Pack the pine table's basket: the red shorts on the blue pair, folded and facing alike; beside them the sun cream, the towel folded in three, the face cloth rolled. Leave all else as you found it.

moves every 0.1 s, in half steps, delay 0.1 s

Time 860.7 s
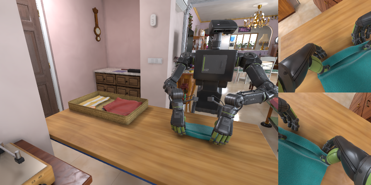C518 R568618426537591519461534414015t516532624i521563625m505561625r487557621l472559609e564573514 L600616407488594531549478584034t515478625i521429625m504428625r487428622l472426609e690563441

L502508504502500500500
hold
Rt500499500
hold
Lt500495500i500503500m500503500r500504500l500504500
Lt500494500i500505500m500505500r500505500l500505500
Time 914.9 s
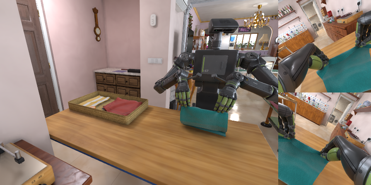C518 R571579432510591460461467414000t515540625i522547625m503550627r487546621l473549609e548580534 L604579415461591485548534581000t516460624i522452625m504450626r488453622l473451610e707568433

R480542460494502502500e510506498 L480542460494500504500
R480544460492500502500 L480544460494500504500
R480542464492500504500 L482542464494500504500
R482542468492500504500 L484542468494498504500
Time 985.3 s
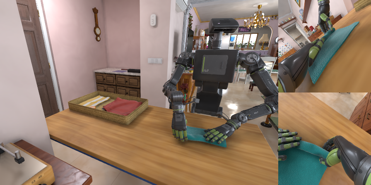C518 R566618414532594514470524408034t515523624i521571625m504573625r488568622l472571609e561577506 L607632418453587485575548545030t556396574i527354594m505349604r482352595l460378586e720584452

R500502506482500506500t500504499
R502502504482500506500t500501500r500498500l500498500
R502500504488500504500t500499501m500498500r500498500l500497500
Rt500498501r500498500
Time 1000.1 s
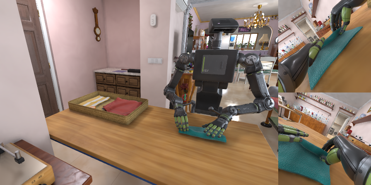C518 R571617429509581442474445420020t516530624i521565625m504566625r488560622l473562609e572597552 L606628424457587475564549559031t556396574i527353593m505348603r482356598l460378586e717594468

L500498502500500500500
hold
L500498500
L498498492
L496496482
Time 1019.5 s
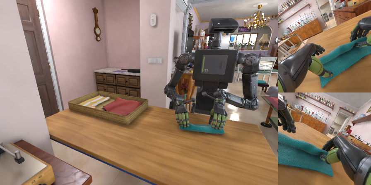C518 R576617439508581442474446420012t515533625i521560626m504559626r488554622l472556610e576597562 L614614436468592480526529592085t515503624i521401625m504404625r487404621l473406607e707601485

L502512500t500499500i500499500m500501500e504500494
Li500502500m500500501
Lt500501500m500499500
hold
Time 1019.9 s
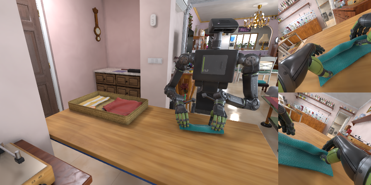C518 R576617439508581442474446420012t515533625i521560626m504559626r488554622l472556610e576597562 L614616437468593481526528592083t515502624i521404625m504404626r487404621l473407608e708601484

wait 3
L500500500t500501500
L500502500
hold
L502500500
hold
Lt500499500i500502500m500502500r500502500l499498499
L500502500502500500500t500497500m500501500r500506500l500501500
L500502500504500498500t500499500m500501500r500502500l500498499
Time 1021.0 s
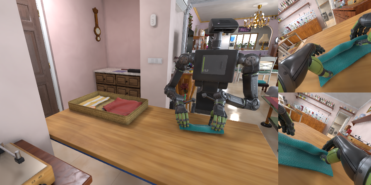C518 R576617439508581442474446420012t515533625i521560626m504559626r488554622l472556610e575597562 L614616436468593481526528592082t515502625i520405625m504404625r487405621l473408608e708601484

L500502500506498498500t500497500i500502500m500501500r500505500l499500500
L500504500506498498500t500499500i501501500r500498500l499496499
L500504502506500498500t500497500i500502500r500503500l499500500
L502502502508500498500t500492501i500504501m500503500r500503500
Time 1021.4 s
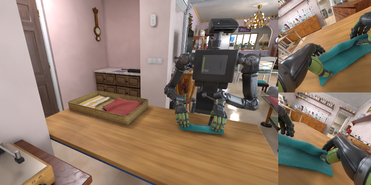C518 R576617439508581442474446420012t515533625i521560626m504559626r488554622l472556610e575597562 L614617436469594485526523594079t515500624i521407625m504405625r487408622l473409609e707601484

L502502500l500501500
Lt500496500r500503500
Lt499500500l500499500
Li500500499
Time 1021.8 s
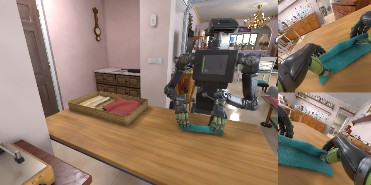C518 R576617439508581442474446420012t515533625i521560626m504559626r488554622l472556610e576597562 L614617437470595488526520595070t516494625i521411626m504408625r487412621l473413610e706601483

Lr500502500
R502498502504496498500t500499500i500501500m500502500r500503500l499503500 L502500502496500502500t500496500i500502500m500502500
R502498504512490498500t500491500i500509500m500511500r499512501l499512501 L502498506492500502500t500490499i500505500m500504500l500501500
R500496504516488498500t500484500i500517500m500518500r500523500l498521501 L502498508490500504500t500487499i500507500m500504500
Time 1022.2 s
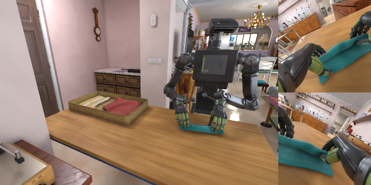C518 R576617440510583445475448418014t515532625i521561626m504560626r488555622l472557610e574597562 L614617437470594486526522594068t516493625i521412626m504409625r487414621l473411609e706601483

R500496504518488496500t500484500i500516500r500518500l500518500 L502498508490502504500t500488499i500507500m500505500r500503500l500503500
R502496506518486494500m500510500r501511499 L502496508490502504500t500492499i500507499m500507499r500507500l500506500
R502498506518486496500r500506500l502507499 L502496508490500504500t499497500i500506500m500507500r500509500l500508500
R502498508516492498500t500497500r500504500 L502496506492500502500t499500500m500506500r500508500l499508500
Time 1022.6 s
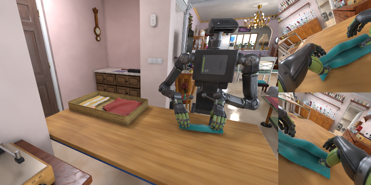C518 R576616441518589457482460410047t515516625i521578626m504578626r488576622l471577610e562592559 L614616438467592480526529592047t516480624i521421625m504416625r487418621l473417610e709601486

R502496508512496498500 Li500503500m500504500r500507500l499506500
R504496506510498498500 Lm500504500r500505500l500505500
R504498506510500498500 Lt500501500r500504500
R502496506508500498500
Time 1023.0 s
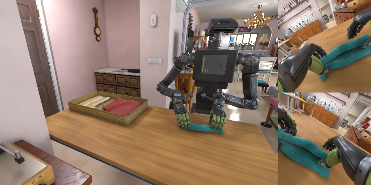C518 R577616443521592466485469406049t515514625i521578626m504579626r487579622l472581610e556589557 L614616439467592477526532591043t515481624i521424625m504422625r488426622l472425610e710601487

R502496504506500500500 Lr500502500l500502500
R502498504504500500500
R502498504
R502498506502500500500 Lr500501500
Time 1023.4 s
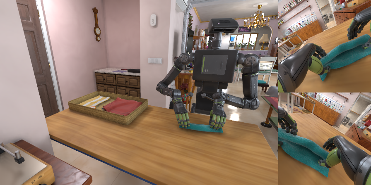C518 R577616444521593470484473405050t515514625i521578626m504579626r487579622l472581610e556588556 L614616439467592478526532591043t515481624i521424625m504423625r488428622l472427610e710601487

R502498506504500500500
R502498504500500500500
R502500502492500500500 Lm500501500
R502502502488500502500
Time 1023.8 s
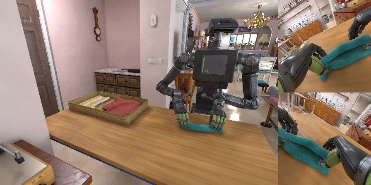C518 R577616445521593470484473405050t515514625i521578626m504579626r487579622l472581610e555588556 L614616439467592478526532591043t515481624i521424625m504423625r488429622l472427610e710601487

R502502502488500502500
R504500502492500502500
Li500501500
Rt500501500
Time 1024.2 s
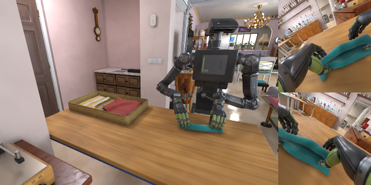C518 R577617445520591464485466407050t515514625i521578626m504579626r487579622l472581610e557588559 L614616439467592477526532591042t515481624i521424625m504424625r488429622l472427610e710601487

R500500500
Rt500499500i500502500m500501500r500502500l500502500 Lr500501500
R502498500506500498500t500491500i500508500m500508500r500508500l500508499
R502496502514500498500t500490499
R502496504516500498500t500490499
R502496506512500498500t500493499m500502499l500502500
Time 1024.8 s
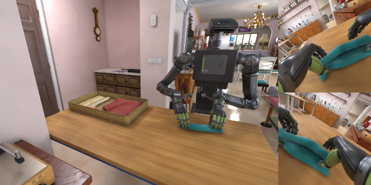C518 R577617445521592468484471406061t515509625i521585626m504585626r487585622l472587609e556588558 L614616439467592477526532591042t515481624i521425625m504424625r488430622l472427610e710601487

R502498506508500498500t500499500l500500501
R504498506506500500500t500502501
R502498506502500500500l500499500
R502500504496500500500t500502500
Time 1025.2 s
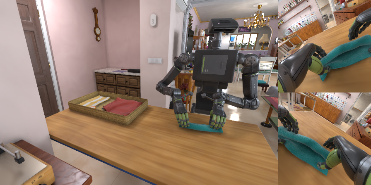C518 R577617447522594475484478404067t515505624i521586626m504587625r487587622l472589609e555587556 L614616439467592478526532591042t515481624i521425625m504424625r488430622l472427610e710601487

R502502504494500502500l500502499
R502502502492500502500l500503499
Rl500503499
Rt500501500
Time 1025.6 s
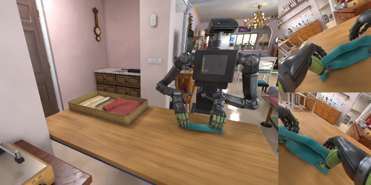C518 R577617447522593471484474405065t515506624i521586626m504587625r487587622l473586610e555588558 L614616439467592478526532591042t515481624i521425625m504424625r488430622l472427610e710601487

Rl499503499
Rl499503499
Rt500504500i500499499m500498500r500498500
R502500502498500500500t500506500i500496499m500495500r500495500l499500499 L502500502498500500500
R502500506496500502500t500506500i500495500l499500499 L502500506496500502500
R504500506496500502500t499505500i500495500m500495500r500495500l499501499 L504500508494500502500
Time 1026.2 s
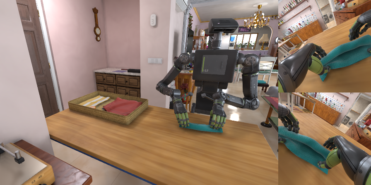C518 R577617447522593471484474405060t516509624i521585625m504585625r487585622l473585610e556588559 L614616439467591477526532591042t515481624i521425625m504424625r488430622l472427610e710601487

R504500506496500500500t499503500i500498500m501500500r500494500l499496498 L504498508492500502500
R502500506494500500500t500504500i500498500m500499500l499496498 L504500508492500502500
R502500506t500504500i500498500r500496500l500495498 L504500508494500502500
R502498506494500502500 L504500508494500502500
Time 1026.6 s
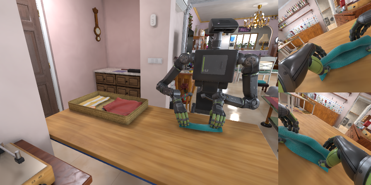C518 R578617448521592468484470406051t515515624i521580625m504582625r488578622l473579610e556588561 L614616440465590472525537589042t515481624i521425625m504424625r488430622l472427610e711601489

R502498506492500502500t500503500i500497500m500498500r500498500l500499500 L504500506494500502500
R502498506490500502500t500501500i500498500r500498500l500498500 L502500506494500502500
R502498506490500502500m500498500r500497500 L502498506494500502500l500501500
R504498506490500502500i500499500l500498500 L502498506494500502500
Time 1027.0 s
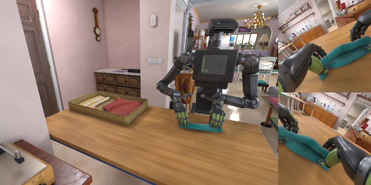C518 R578617450520591463485465408045t516518624i521577625m504580625r488575622l473577609e558588565 L615616441464588468524542588041t516480624i521425625m504424625r488430622l472427610e713601491

R504498506490500502500m500499500r500498500l500498500 L504500508
R502498506490500500500m500499500 L504500508494500502500
R502498506492500500500 L502498506494500502500
R502500504494500502500r500499500 L502498504496500500500
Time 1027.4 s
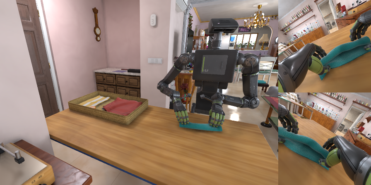C518 R578617451519588456485458410044t516519624i521577625m504579625r488573622l473575609e559588568 L615616443463586465524546586041t516480624i521425625m504424625r488430622l472428610e714601493

hold
L500500500
Rm500499500
hold
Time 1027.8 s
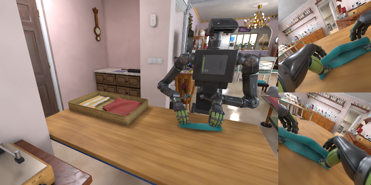C518 R578617451518587454485456412043t516519624i521577625m504578625r488572622l473574609e560588570 L615616443463585463524547585041t515480624i521425625m504424625r488430622l472428610e714601493

hold
R502498502496500500500t499500500i500498500l500499500 L502500502496500502500t500499500i500501500m500501500e506498498
R502498504490500502500t500502500m500499500 L504500506490498504500t500498500i500502500e508498502
R502498506488500502500i500498500r500499500 L504500508488498504500t500497500
R502498506488500502500t500503500i500498500m500498500l500499500 L504500508490500502500i500502500m500501500r500501500
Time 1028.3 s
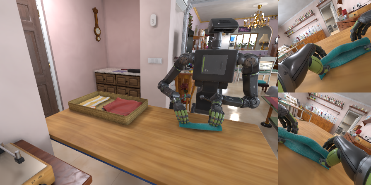C518 R578617452518585450486452414041t515521624i521575625m504577625r488572622l473574609e561588571 L616616444462583459522551583038t516478624i520426625m504425625r488430622l472428610e715601493

R502498506488500502500i500498500r500498500 L504498506490500502500t500498500i500502500m500502500r500502500l500501500
R504498506488500500500i500498500l500499500 L502498506490500504500i500502500l500502500
R504498506488500500500t500502500i500498500m500498500r500498500l500498500 L502498508490500504500m500502500r500502500
R502498506488500502500 L504500508490500502500
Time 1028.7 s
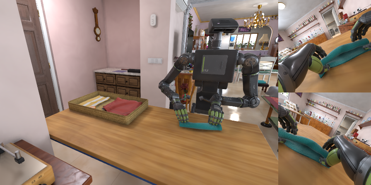C518 R579616453517580443486444418036t515523624i521573625m504575625r488570622l472573609e564588575 L616616445460579453521558579034t516476624i520428625m504427625r488431622l472429610e717600495

R502498506488500502500l500498500 L504500508492500502500t499501500r500502500l500501500
R504500508490500502500i500499500m500499500r500498500 L502498508492502502500
R504500508490500502500l500498500 L502498508492500502500
R502500506490500502500t499499500 L502500506492500502500
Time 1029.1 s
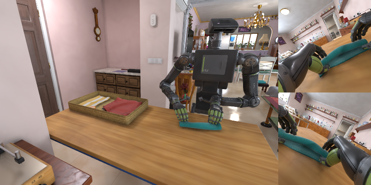C518 R579616454516575436487437423033t516524624i521571625m504573625r488568622l472571609e566588578 L616615447459575448521563575033t515476624i520429625m504428625r488433622l472431610e718600497

L502500504t500501500
R500500500498500500500
hold
R502500500
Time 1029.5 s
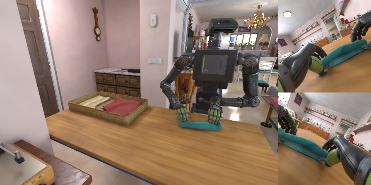C518 R579616455515573433488434426034t515524624i521571625m504573625r488567622l472569609e568589579 L616616448458573446520565573033t515476624i520429625m504428625r488433622l472431610e719600497

hold
Rt500499500
hold
R502500496i500501500 L502500496
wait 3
R500496498t500497501i500502501m500501501r500502500l500502501
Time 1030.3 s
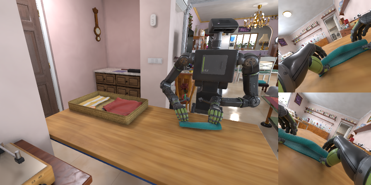C518 R579616455515573433488434426034t515523624i521572625m504573625r488567622l472569609e568589579 L617616448458573446520565573034t515477624i520429625m504428625r488433622l472431610e719600497

R500494496t500490501i500509501m500508501r500511501l500509501
R500494494t500482501i500516501m500515501r500516501l500517500
R500494494t500481500i500517500m500516500r500520500l500518499
R500496492506502500500t500482499i500511499m500511499r500515499l501512498
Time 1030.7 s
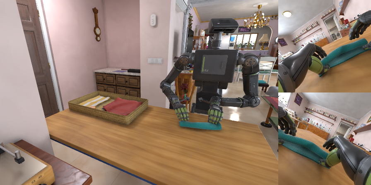C518 R579615454515573433488434426054t515515625i521584626m504584626r488580623l472582610e568589579 L617616448458573446520565573034t515477624i520429625m504428625r488433622l472431610e719600497

R500500490514502498500t500483499
R500502490516500498500t500483498l500503499
R500504490516500498500t500484498l499505498
R500506490518500498500t499485498
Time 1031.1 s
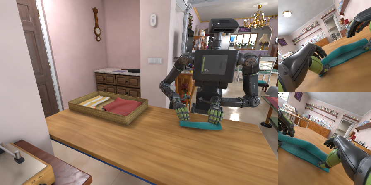C518 R579614452516578439486441421071t516506624i521591625m504591625r488592622l473590609e566589576 L617616448458573446520565573034t515477624i520429625m504428625r488433622l472431610e719600497

R500506490520500498500t499486498
R500506490520500498500
R500508490520500496500
R500508492518500496500t498492499
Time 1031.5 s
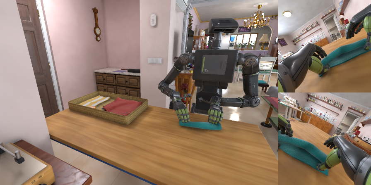C518 R578614450517585450485452413078t516498624i521591625m504592625r488592622l473590609e562589570 L617616448458573446520565573034t515477624i520429625m504428625r488433622l472431610e719600497

R498508492520500498500t498494499
R498508492524500498500t498496499
R500510492526500496500t498498499
R500510492526500496500t498500499
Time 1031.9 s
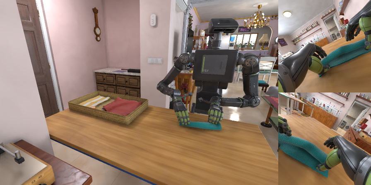C518 R578616449520592465484468407081t516495623i521591625m504592625r488592622l473590609e558588564 L617616448458573446520565573034t515477624i520429625m504428625r488433622l472431610e719600497

R500510492526500496500t498501500
R500508494526500496500t498503500e480490456
R500506494524500496500t498504500e482490460
R498502496514500498500t499505500
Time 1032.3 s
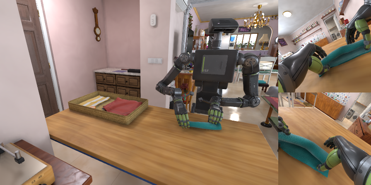C518 R578618448523596484483487402079t514498623i521591625m504592625r488592622l473590609e554587554 L617616448458573446520565573034t515477624i520429625m504428625r488433622l472431610e719600497

Rt500505500
R502498500
Rt500503500
Rt500500501
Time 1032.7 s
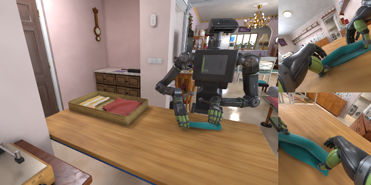C518 R578619448524596488483492402074t514503623i521591625m504592625r488592622l473590609e553586551 L617616448458573446520565573034t515477624i520429625m504428625r488433622l472431610e719600497

Rt501499501
R500498502t501507501i500495500m500490500r500490500l500496500 L500498500t500503501i501498501m500498501r500498500l500499500
R500498506t501506500l500496500 L500496498498500502500t500510501i501491501m500492501r500489501l500490501
R502498508498498500500t500506500i500495500m500495500r500496500 L500494498t500517501i500484501m500485501r500484501l500482500
R502498506t500505500i500495500m500497500r500498500l499501499 L500494498498500500500t500518500i500484499m500485499r500480500l500481498
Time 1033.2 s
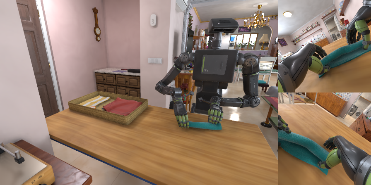C518 R578619449524596487483491402062t515508624i521587625m504583625r488583622l474584611e553586552 L616615447458572446520566573042t515480624i521423626m504423626r488427622l472425611e719600497

R502498506i500495500l499503498 L500496496502500498500t500518499m500490499r500485499l501489498
R502500508498500502500t500504500i500498500r500495500l499498498 L498500492508500496500t499518499
R502500508t500504500i500499500m500498500r500494500l499497498 L498500492514500496500t499518499
R502500508498500500500t500504500i500499500m500497500l499496498 L498502492516500496500t499517499l500498499
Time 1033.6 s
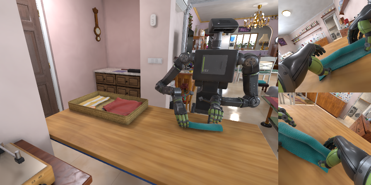C518 R578619450523596486484490402054t515513624i521583625m504582625r488581622l473581611e553586554 L616614446459575448521563575065t516490624i521410625m504410625r488409622l473410609e718600496

R502498506t500503500i500498500r500496500l499498499 L498504490516500496500t499517498
Rr500497500l500498500 L498506492518500494500t499516498
Ri500498500m500498500r500497500l500498500 L498506492518500494500l500501501
R500500500m500498500l500498500 L500508492518500494500
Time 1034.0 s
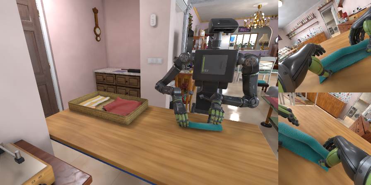C518 R578619451524596485484489402049t515516624i521581625m504579625r488576622l472578609e553586555 L615614444461582458522552582072t516497624i521410625m504410625r488409622l472408608e716601495

Rr500498500l500498500 L500508492518500494500
L498508492518500496500t498510498l500499500
Ri500499500m500499500 L498508492520500494500
Rr500499500l500499500 L500510492524500492500t498506498
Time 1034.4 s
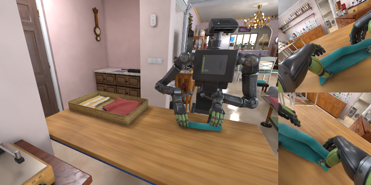C518 R578619451524596485484489402048t516516624i521580625m504577625r488574622l472576609e553586556 L615615443464588470524540588077t516502624i521410625m504410625r488409622l472408608e712601493

L500512492528500492500t498504499
Rm500499500 L500512492528500492500t498501499e480498468
L500510494526500494500t498498500e486494452
Rr500499500l500499500 L502508496524500494500t499496500e488494454
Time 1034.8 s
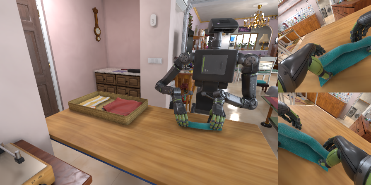C518 R578619451524596485484489402047t516516624i521580625m504577625r488573622l472575609e553586556 L615617442470595489526520595079t515504623i521410625m504410625r488409622l472409608e707601488

L502504498518500494500t499495500e488496472
L500500498508500498500t499495500
L500498500502500500500
Lt500497500
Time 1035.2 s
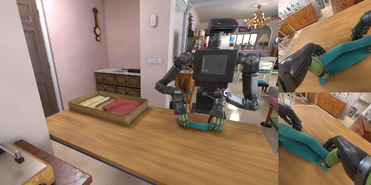C518 R578619451524596485484489402047t516516624i521579625m504576625r488572622l472574609e553586556 L615618441473596499526508596074t514499623i521410625m504410625r488409622l472409608e705601482

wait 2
Lt500498500
R502498502 Lt501498501
Lt501500501
hold
